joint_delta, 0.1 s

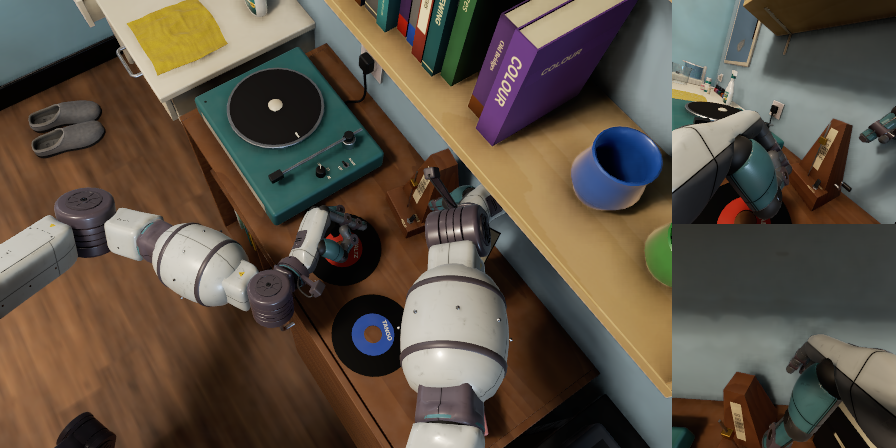R joints -30 136 59 80 79 -40 86, 1010 -277 210, 25 43 -87, 87 -49 1, 68, tips 21 -2 153, 21 118 155, 9 54 93. L joints 97 15 -75 102 -14 -89 134, 864 -135 107, 74 -41 -53, -61 -74 -28, 0, tips 29 -54 100, 26 -59 153, 9 -54 93. Torso joints 252. Camera 457 -403 1188, 32 26 -91, 64 -77 1

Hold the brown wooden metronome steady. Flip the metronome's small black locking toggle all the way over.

done
